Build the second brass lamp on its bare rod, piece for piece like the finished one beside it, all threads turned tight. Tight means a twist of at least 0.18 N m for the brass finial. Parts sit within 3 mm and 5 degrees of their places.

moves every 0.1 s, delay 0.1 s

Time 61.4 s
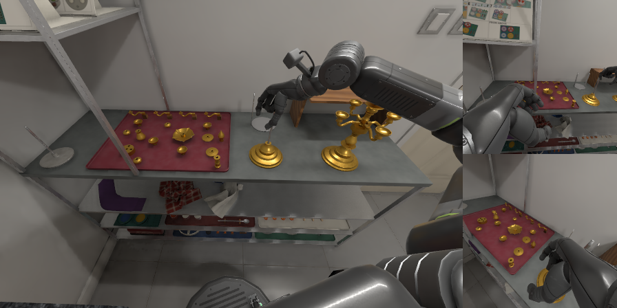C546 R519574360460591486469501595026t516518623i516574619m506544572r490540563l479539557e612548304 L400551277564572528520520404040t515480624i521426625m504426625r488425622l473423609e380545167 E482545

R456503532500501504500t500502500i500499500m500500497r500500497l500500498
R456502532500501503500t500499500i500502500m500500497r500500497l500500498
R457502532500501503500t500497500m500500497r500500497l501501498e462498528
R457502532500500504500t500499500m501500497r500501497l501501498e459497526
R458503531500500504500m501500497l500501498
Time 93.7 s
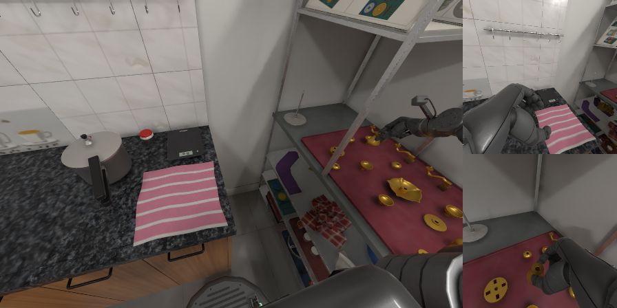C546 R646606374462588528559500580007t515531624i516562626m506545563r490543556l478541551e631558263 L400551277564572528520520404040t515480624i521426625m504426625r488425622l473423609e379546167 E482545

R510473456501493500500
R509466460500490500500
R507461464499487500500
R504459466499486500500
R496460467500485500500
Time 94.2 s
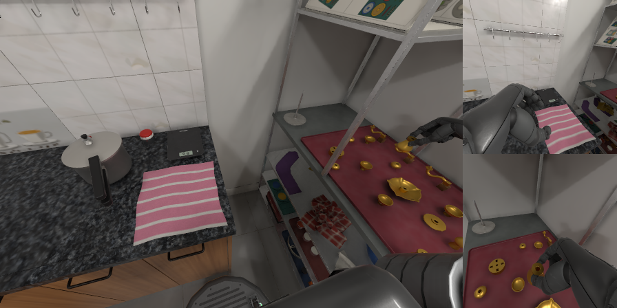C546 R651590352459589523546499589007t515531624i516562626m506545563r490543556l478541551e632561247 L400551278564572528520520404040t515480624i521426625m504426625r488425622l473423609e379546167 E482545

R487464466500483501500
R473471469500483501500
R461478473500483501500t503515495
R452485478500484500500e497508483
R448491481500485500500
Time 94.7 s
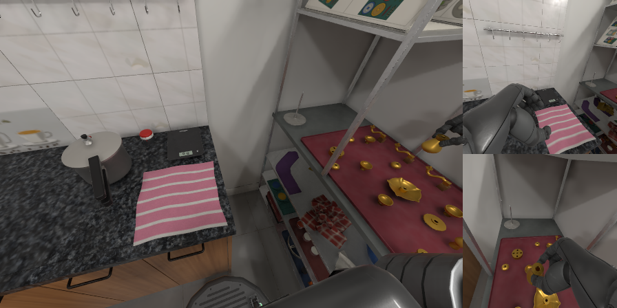C546 R640575335455588511520498598007t515531624i516562626m506545563r490543556l478541551e631563239 L400551278564572528520520404040t515480624i521426625m504426625r488425622l473423609e379546167 E482545

R446493483499486501500
R447493483499486501500
R446493483499486501500
R446494483500486501500e498505494
R447494483500486501500e498507496
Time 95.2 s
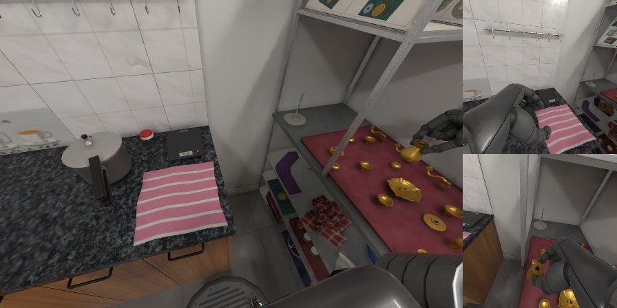C546 R613572324454589499496499600007t516531624i516562626m506545563r490543556l478541551e629565232 L400551278564572528520520404040t515480624i521426625m504426625r488425622l473423609e379546168 E482545

R447493483500486501500e499505498
R451493484499487501500e500502499
R456495485499488501500e500502502
R466495490500491501500
R478497495500494501500
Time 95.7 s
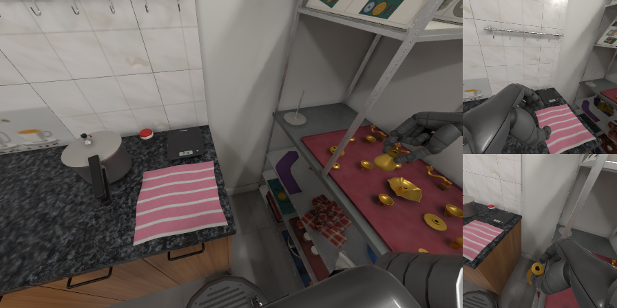C546 R588569315455589489474499596007t516531624i516562626m506545563r490543556l478541551e629566232 L400551278564572528520520404040t515480624i521426625m504426625r488425622l473423609e379546167 E482545

R490498498
hold
hold
hold
hold
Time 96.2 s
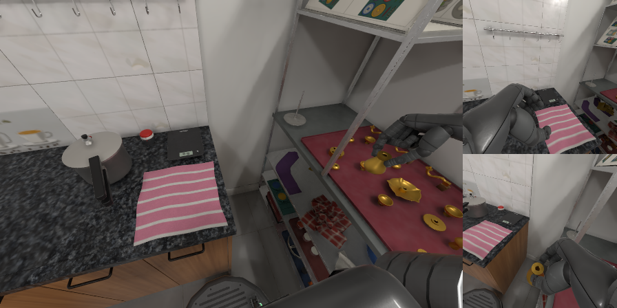C546 R584569314455588487470499596007t516531624i516562626m506545563r490543556l478541551e629566233 L400551278564572528520520404040t515480624i521426625m504426625r488425622l473423609e379546167 E482545

hold
hold
hold
B500500499
B500500493
B500500485
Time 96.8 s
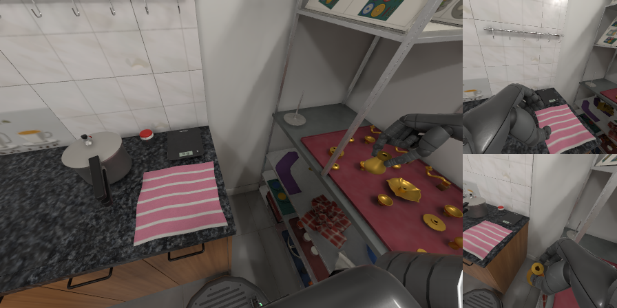C546 R584569314455588487470499596007t516531624i516561626m506545563r490543556l478541551e629566233 L400551278564572528520520404040t515480624i521426625m504426625r488425622l473423609e379546167 E482545

B500500476
B500500469
B500500461
B499500454
B499500447
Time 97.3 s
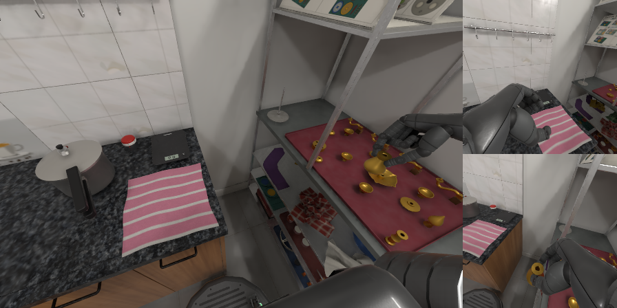C546 R584569314455588487470499596007t516531624i516561626m506545563r490543556l478541551e629566233 L400551278564572528520520404040t515480624i521426625m504426625r488425622l473423609e379546167 E482545

B500500441
B500500435
B500500431
B500500427
B499500424
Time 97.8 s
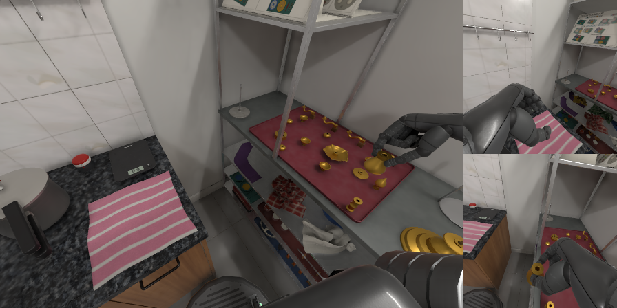C546 R584569314455588487470499596007t516531624i516561626m506545563r490543556l478541551e629566233 L400551278564572528520520404040t515480624i521426625m504426625r488425622l473423609e379546167 E482545

B499500420
R500499500 B499500418
B500500418
B500500417
B500500418
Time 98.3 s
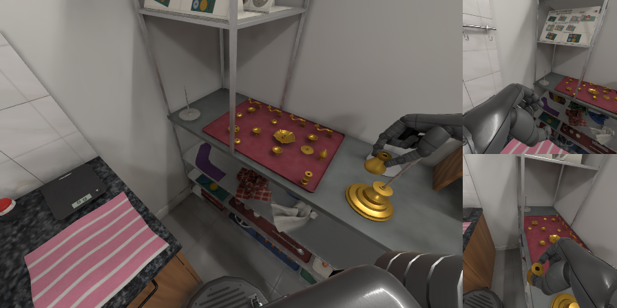C546 R584569314455588487470499596007t516531624i516561625m506545563r490543556l478541551e629566233 L400551278564572528520520404040t515480624i521426625m504426625r488425622l473423609e379546168 E482545

B499500418
B499500422
B499500423
B500500427
B500500432
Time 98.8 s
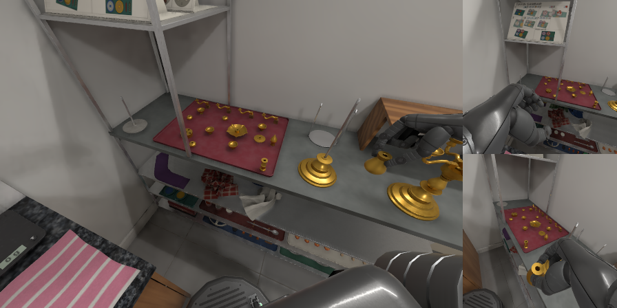C546 R584569314455588487470498596007t516531624i516561625m506545563r490543556l478541551e629566233 L400551278564572528520520404040t515480624i521426625m504426625r488425622l473423609e379546168 E482545

B500500437
B500500442
B500500449
B499500455
B499500463
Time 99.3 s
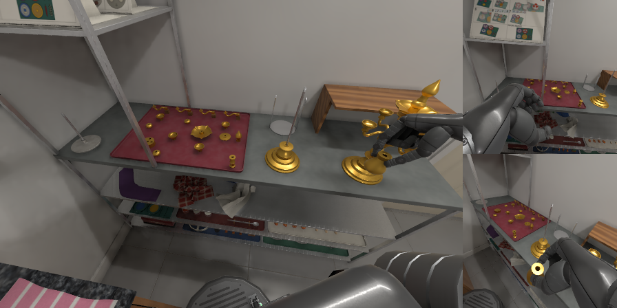C546 R584569314455588487470499596007t516531624i516561625m506545563r490543556l478541551e629566232 L400551278564572528520520404040t515480624i521426625m504426625r488425622l473423609e379546167 E482545

B500500471
B500500478
B500500486
hold
hold
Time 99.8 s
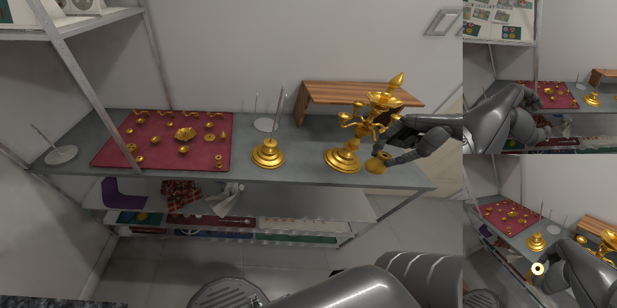C546 R584569314455588487470499596007t516531624i516561625m506545563r490543556l478541551e629566233 L400551278564572528520520404040t515480624i521426625m504426625r488425622l473423609e379546167 E482545

hold
hold
R496497506500501500500
R492493513
R485488523500503500500
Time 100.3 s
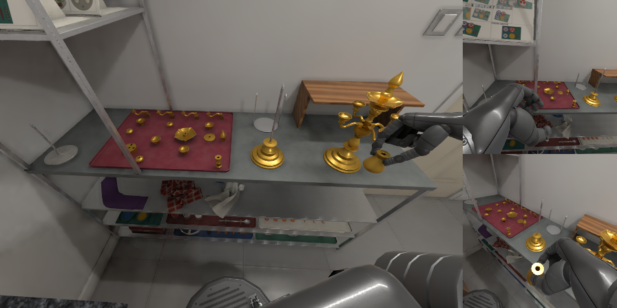C546 R583568316455588488471499596007t516531624i516561625m506545563r490543556l478541551e630565235 L400551278564572528520520404040t515480624i521426625m504426625r488425622l473423609e379546168 E482545

R480484532500504500500
R476482538500505500500
R473480542500506500500
R472479543500506500500
R473479542500506500500
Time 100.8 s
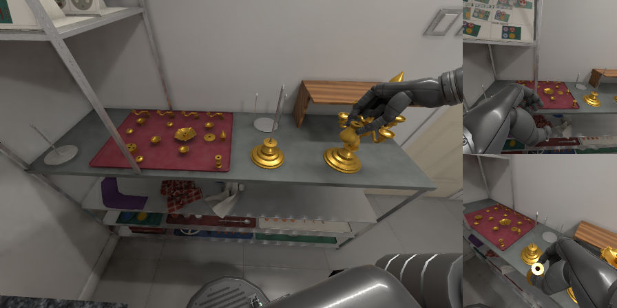C546 R571559336454588491480499598007t516531624i516561625m506545563r490543556l478541551e632556258 L400551278564572528520520404040t515480624i521426625m504426625r488425622l473423609e379546167 E482545

R473479542500506500500
R473479542501506500500
R473479542501506500500
R472479543500506500500
R473480542500506500500e476485544
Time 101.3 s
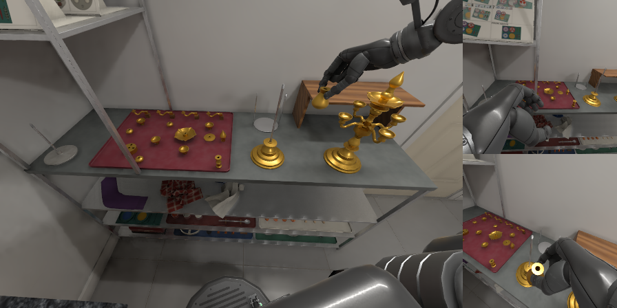C546 R557548358453588496490500600007t516531624i516561625m506545563r490543556l478541551e624549286 L400551277564572528520520404040t515480624i521426625m504426625r488425622l473423609e379546167 E482545

R474482539501506500500
R478487535501505500500
R481496530500504500500
R483502528501504500500
R483505527501504500500
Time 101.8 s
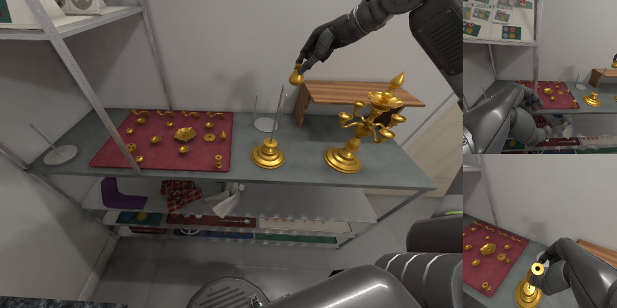C546 R545544376453588500499499600007t516531624i516561625m506545563r490543556l478541551e613544302 L400551277564572528520520404040t515480624i521426625m504426625r488425622l473423609e379546167 E482545

R487505522500503500500
R491503515500502500500
R495500508
hold
hold
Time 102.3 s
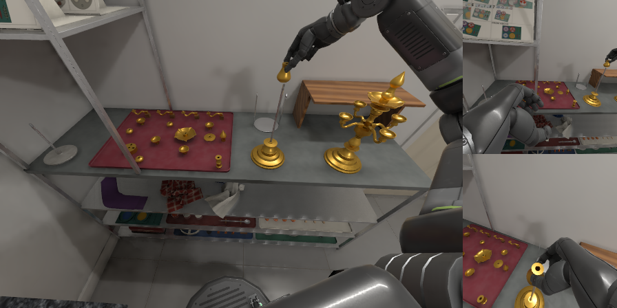C546 R541545383453588501502499600007t516531624i516561625m506545563r490543556l478541551e609543306 L400551277564572528520520404040t515480624i521426625m504426625r488425622l473423609e379546166 E482545

hold
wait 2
R501499500
R502499499
hold
R500499500
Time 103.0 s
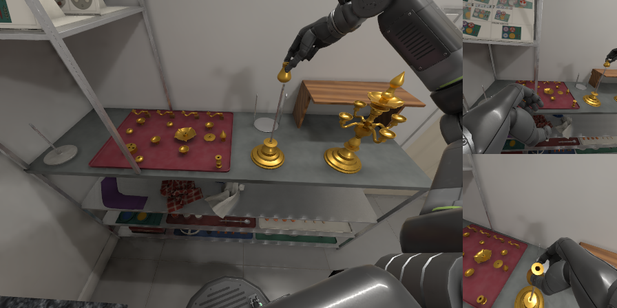C546 R541545382453588502502499600007t516531624i516561625m506545563r490543556l478541551e609543306 L400551277564572528520520404040t515480624i521426625m504426625r488425622l473423609e379546166 E482545

hold
hold
R500500500
R501501500501500499500
R502501500502500499500
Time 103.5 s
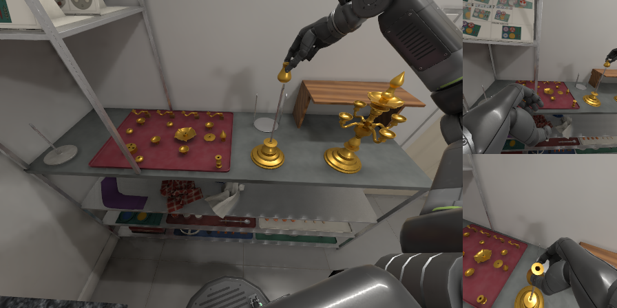C546 R541546382453588502502499600007t516531624i516561625m506545563r490543556l478541551e609543306 L400551277564572528520520404040t515480624i521426625m504426625r488425622l473423609e379546166 E482545

R502502499502500499500
R502504499
R501505500501500500500
R500505501
R500504501
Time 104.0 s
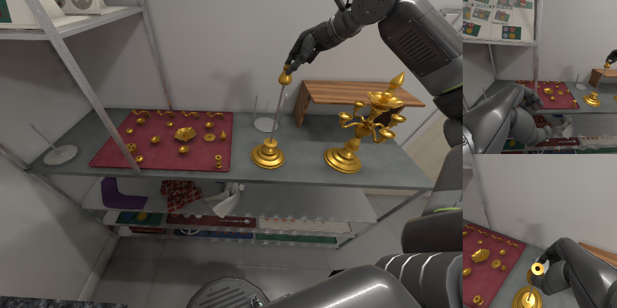C546 R542548382454589504502496600007t516531624i516561625m506545563r490543556l478541551e611545305 L400551277564572528520520404040t515480624i521426625m504426625r488425622l473423609e379546167 E482545

R500502500
hold
hold
hold
R500506501
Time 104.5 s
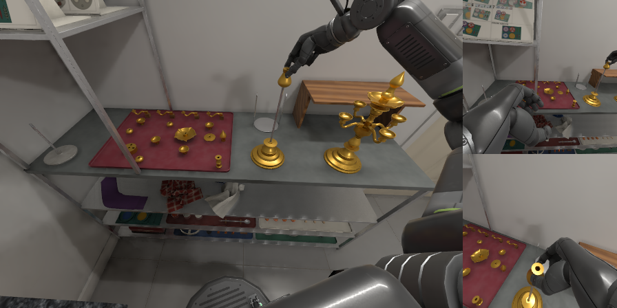C546 R542549382454589504502496600007t516531624i516561625m506545563r490543556l478541551e611545304 L400551277564572528520520404040t515480624i521426625m504426625r488425622l473423609e379546167 E482545

R500514501
R500527500
R500536500
R500542501
R500544501
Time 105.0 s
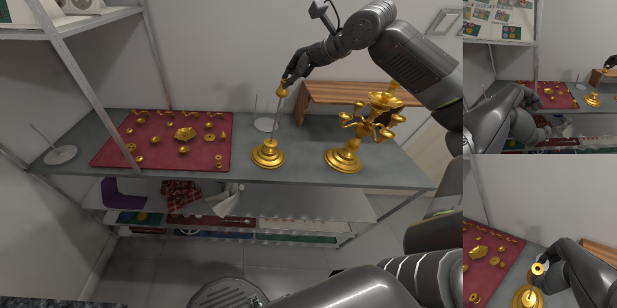C546 R542562382454589504502496600007t516531624i516561625m506545563r490543556l478541551e614550301 L400551277564572528520520404040t515480624i521426625m504426625r488425622l473423609e379546167 E482545

R500545500e507507492
R500544500
R500543500
R500544500
R500544501
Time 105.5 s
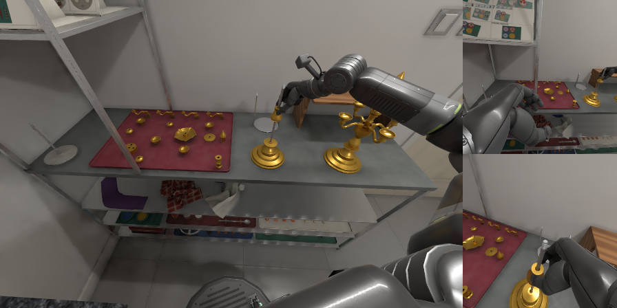C546 R542586382454589504502496600007t516531624i516561625m506545563r490543556l478541551e617555298 L400551277564572528520520404040t515480624i521426625m504426625r488425622l473423609e379546167 E482545

R500543501
R500538500
R500528500
R500518500
R500511500t501511497i501489496
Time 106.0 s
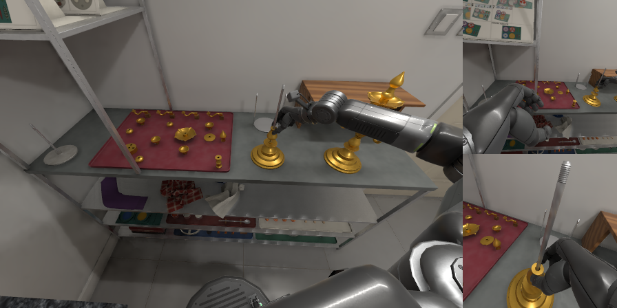C546 R542606382454589504502496600007t516531624i516561625m506545563r490543556l478541551e617559297 L400551277564572528520520404040t515480624i521426625m504426625r488425622l473423609e379546166 E482545

R500505501t500504499i500496499
R500501501t500499500i500501500
Rt500499500
Rt500499500i500502500
Rt500498500i500502500
Rt500495500i500506500m500500502r500499501l500499501
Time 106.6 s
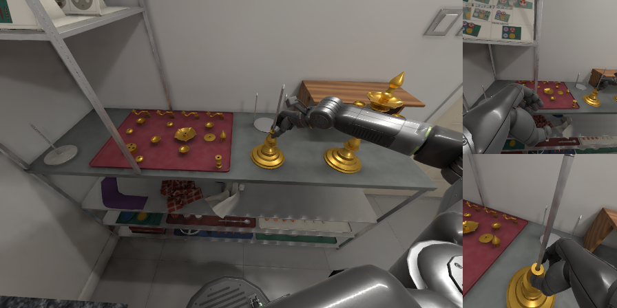C546 R542608382454589504502496600011t516528625i516563626m506545563r490543556l478541551e617559298 L400551277564572528520520404040t515480624i521426625m504426625r488425622l473423609e379546167 E482545

Rt499491500i499509500r500499502l501498503
Rt499494500i499507500m500498507r500498506l500498505
Rm500498508r500499504
Rm500499507r500499507l500500502
Rm500501505r500499505l501500502
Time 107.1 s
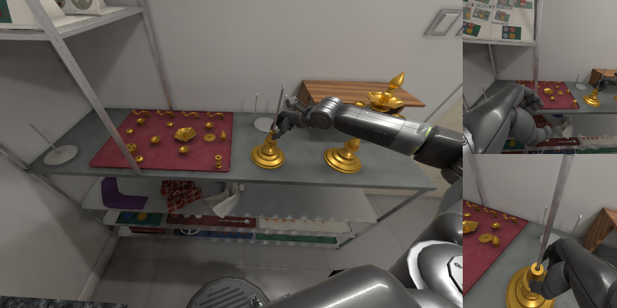C546 R542608382454589504502496600022t515521625i515572626m506543570r490541561l478539556e617559298 L400551277564572528520520404040t515480624i521426625m504426625r488425622l473423609e379546167 E482545

Rt500501500m500500502r500499503
Rm500501502r500500501
Rr500500501l500500502
hold
Rl500500502
hold
R504497501
R509494501
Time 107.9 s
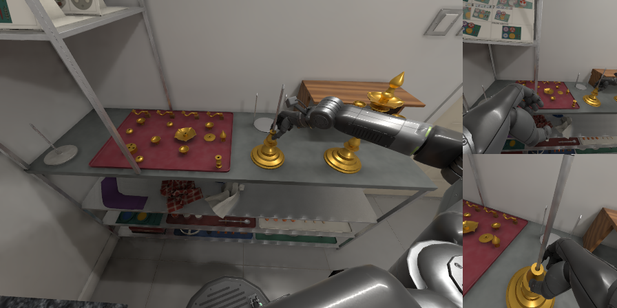C546 R542608382454589504502496600022t515521625i515573626m506544574r490540566l479539559e617559297 L400551277564572528520520404040t515480624i521426625m504426625r488425622l473423609e379546167 E482545

R516488501
R521484499
R524482495500500499500
R524481490500499499500
R521481478500497498500
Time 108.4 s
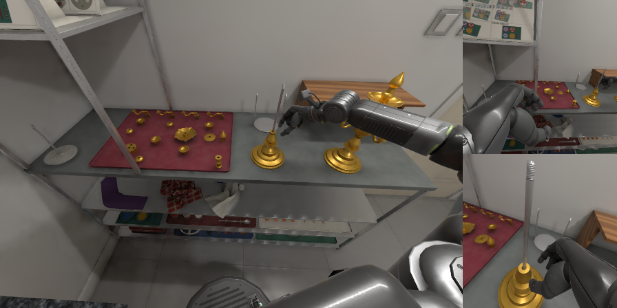C546 R552600381455589505502496600022t515521625i515573626m506544574r490540566l479539560e622556290 L400551277564572528520520404040t515480624i521426625m504426625r488425622l473423609e379546167 E482545

R519482467499495497500
R518481460499494496500
R519480458500494496500
R519479457500494496500
R519480457499494496500e512499458
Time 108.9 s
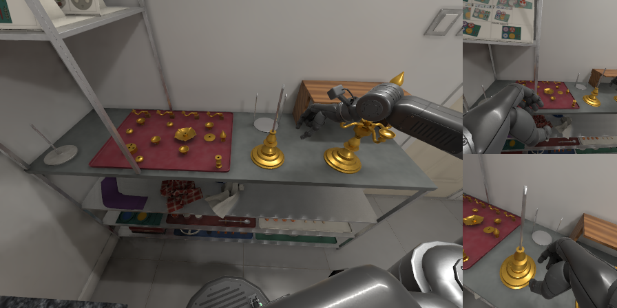C546 R563590362460592501493496600022t515522625i515573626m506544574r490540566l479539560e630552270 L400551277564572528520520404040t515480624i521426625m504426625r488425622l473423609e379546167 E482545

R519480457499493496500e508501458
R519480457499493496500e506500457
R520480457499494496500e503501458
R520480457499494496500
R519480457499493496500
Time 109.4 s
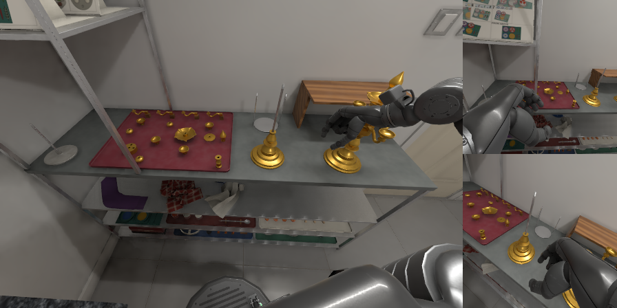C546 R574580338467594497482497598022t515522625i515573626m506544574r490540566l479539560e632552247 L400551278564572528520520404040t515480624i521426625m504426625r488425622l473423609e379546167 E482545

R519480458499493496500
R518481461499494496500
R516483465499495496500e495509472
R511488475498496497500
R507492485
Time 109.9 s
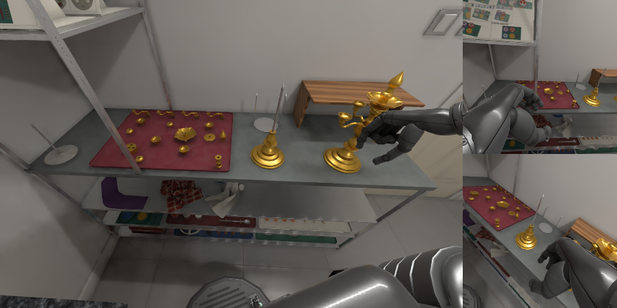C546 R583570317474597494472499596022t515522625i515573626m506544574r490540566l479539560e630556232 L400551278564571528520520404040t515480624i521426625m504426625r488425622l473423609e379546168 E482545

R504496494
R501498499500499500500
hold
hold
hold
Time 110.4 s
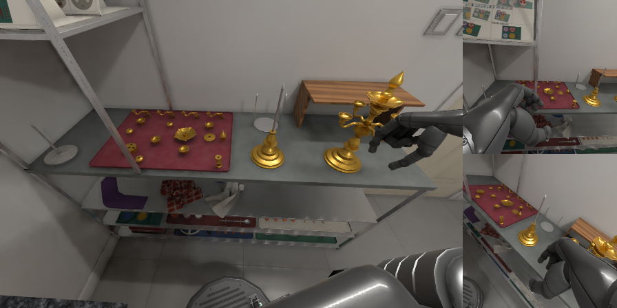C546 R585569314475597493470500595022t515522625i515573626m506544574r490540566l479539560e630556230 L400551278564572528520520404040t515480624i521426625m504426625r488425622l473423609e379546168 E482545

Re501510503
Re502516509
Re500519512
Re500519513
Re500519510
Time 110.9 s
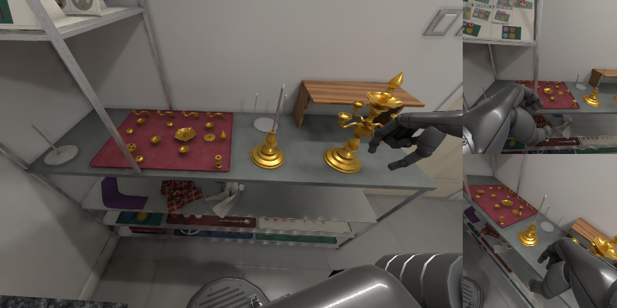C546 R584569314475597493470499595022t515522625i515573626m506544574r490540566l479539560e630564235 L400551278564572528520520404040t515480624i521426625m504426625r488425622l473423609e379546167 E482545

hold
hold
hold
hold
B500500501
B500500506
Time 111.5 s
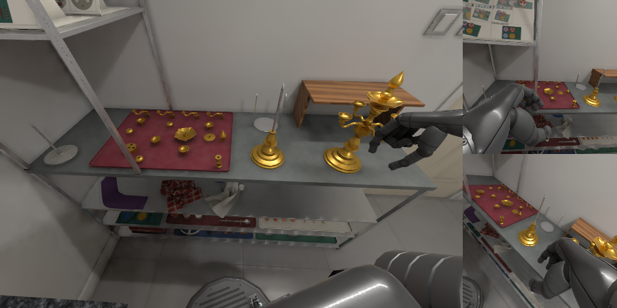C546 R585569314475597493470500595022t515522625i515573626m506544574r490540566l479539560e630566236 L400551278564572528520520404040t515480624i521426625m504426625r488425622l473423609e379546167 E482545

B500500513
B500500521
B500500528
B500500536
B500500542
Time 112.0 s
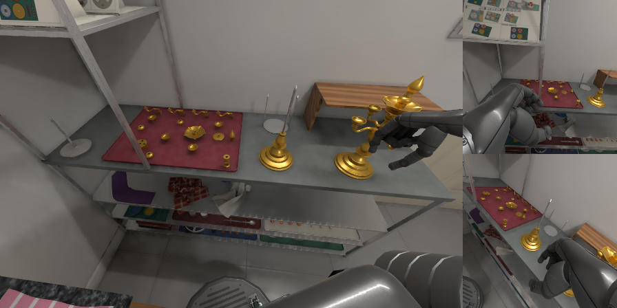C546 R585569314475597493470499595022t515522625i515573626m506544574r490540566l479539560e630566236 L400551278564572528520520404040t515480624i521426625m504426625r488425622l473423609e379546167 E482545

B500500549
B499500554
B499500560
B500500565
B500500570
